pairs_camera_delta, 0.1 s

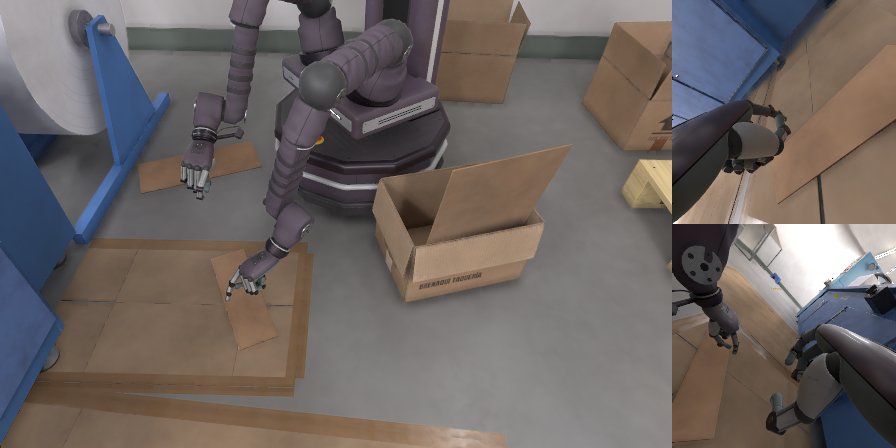R -360 -73 1226, -13 91 39, 5 40 -92, 27, tips 15 12 122, 15 72 122, 6 35 80, -9 32 71, -22 32 63. L -219 195 1235, -6 87 50, 92 -15 37, 0, tips 35 -89 106, 29 -117 140, 6 -31 67, -9 -29 61, -21 -30 57. Camera 1081, 0 -71 -71

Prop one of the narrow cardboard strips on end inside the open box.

R: position x=+9 y=+38 z=+45 rotation rx=-0.6 ry=-2.7 rz=-2.5 grip=-1 thumb thumb_x=+0 thumb_y=+0 thumb_z=+0 index index_x=+0 index_y=-1 index_z=+0 middle middle_x=+0 middle_y=+0 middle_z=+0 ring ring_x=+0 ring_y=+0 ring_z=-1 little little_x=+0 little_y=+0 little_z=-1 | L: position x=+40 y=+25 z=-32 rotation rx=+3.1 ry=-1.4 rz=+7.8 thumb thumb_x=+0 thumb_y=+0 thumb_z=+0 index index_x=+0 index_y=+0 index_z=+0 middle middle_x=+0 middle_y=+0 middle_z=+0 ring ring_x=+0 ring_y=+0 ring_z=+0 little little_x=-1 little_y=+1 little_z=+0
